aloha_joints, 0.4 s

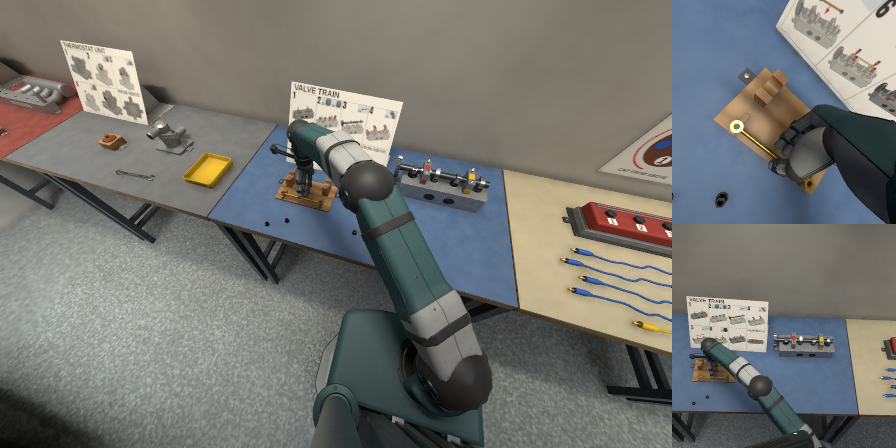R joints -43 57 55 68 47, 503 458 42, -60 4 -80, 80 -5 -60, 15, tips 15 32 124, 21 62 125, 4 62 126. Torso joints 602. Base. Camera 8 191 680, 52 14 -84, 26 -97 0
[-0.747, 1.003, 0.955, 1.185, 0.815, 0.16, 0.015, 0.032, 0.124, 0.021, 0.062, 0.125, 0.004, 0.062, 0.126, 0.602, 0.000, 0.000, 0.000]

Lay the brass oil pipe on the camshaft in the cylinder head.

[-0.754, 1.003, 0.987, 1.154, 0.813, 0.16, 0.015, 0.031, 0.124, 0.021, 0.062, 0.125, 0.004, 0.061, 0.126, 0.602, 0.000, 0.000, 0.000]
